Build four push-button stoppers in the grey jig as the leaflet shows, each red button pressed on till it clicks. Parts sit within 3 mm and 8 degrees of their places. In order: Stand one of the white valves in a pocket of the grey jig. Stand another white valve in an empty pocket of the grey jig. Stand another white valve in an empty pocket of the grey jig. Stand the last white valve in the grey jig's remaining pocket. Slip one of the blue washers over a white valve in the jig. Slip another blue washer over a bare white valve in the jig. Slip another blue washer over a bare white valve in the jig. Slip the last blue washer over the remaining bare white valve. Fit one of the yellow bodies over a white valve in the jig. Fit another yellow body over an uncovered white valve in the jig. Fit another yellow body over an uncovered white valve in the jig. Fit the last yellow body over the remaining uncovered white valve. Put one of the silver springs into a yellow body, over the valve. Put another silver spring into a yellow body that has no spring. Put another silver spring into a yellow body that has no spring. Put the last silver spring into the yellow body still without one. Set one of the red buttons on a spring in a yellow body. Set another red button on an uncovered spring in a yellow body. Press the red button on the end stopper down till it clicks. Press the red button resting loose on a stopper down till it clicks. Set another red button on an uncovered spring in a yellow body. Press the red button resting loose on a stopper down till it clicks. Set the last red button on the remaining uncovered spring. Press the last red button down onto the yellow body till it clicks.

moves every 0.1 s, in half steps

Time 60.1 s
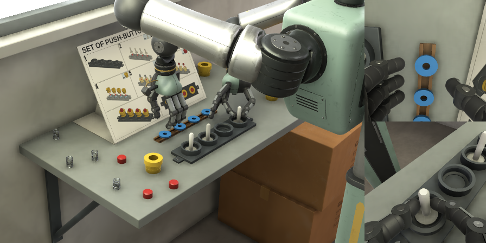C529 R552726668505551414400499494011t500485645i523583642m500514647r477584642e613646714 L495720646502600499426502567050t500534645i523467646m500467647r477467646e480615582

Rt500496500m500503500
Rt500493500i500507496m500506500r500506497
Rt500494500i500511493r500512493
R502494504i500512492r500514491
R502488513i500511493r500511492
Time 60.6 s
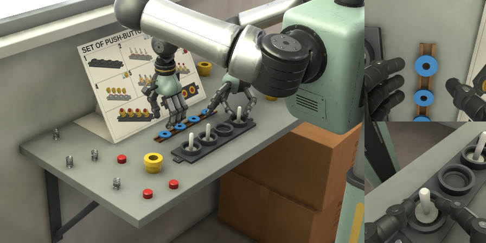C529 R552726669505551414400499494023t500479645i523594636m500519647r477596634e613646714 L495720646502600499426502567050t500534645i523467646m500466647r477467646e480615582

R499478525i500508495r500507494
R502472533501498503500i500506495r500504496
R514480531502486508500i500503497
R528490528505474515500i500503497r500502498
R533492523506470517500
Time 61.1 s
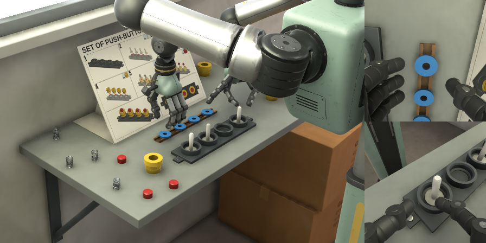C529 R556721678511554417402491481024t500478645i523599632m500520647r477602629e609638713 L495720646502600499426502567050t500534645i523467646m500467647r477467646e480615582

R533492523506470517500
R533492526506468517500
R531494527506468517500
R529492530506470517500i500504496
R528492532509470517500
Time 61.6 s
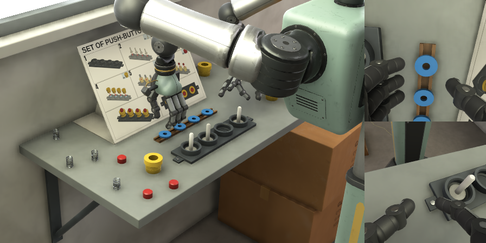C529 R564719687524562425414477454024t500478645i523600632m500520647r477602629e603627711 L495720646502600499426502567050t500534645i523467646m500466647r477467646e480615582

R526492531509468517500
R525492533506468517500e472460484
R521492535506468517500
R519492536506468517500
R516492537506470517500e484486491
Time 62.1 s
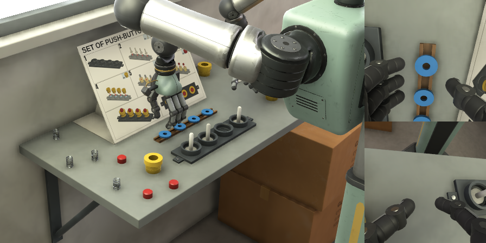C529 R570718698533571438437467429024t500478645i523600632m500520647r477602629e598617708 L495720646502600499426502567050t500534645i523467646m500467647r477467646e480615582

R515490538508470518500e491494495
R512492539507470516500e490494494
R508492542506470517500e486494492
R505492540506470517500e494490494
R502492540508470518500e496490495
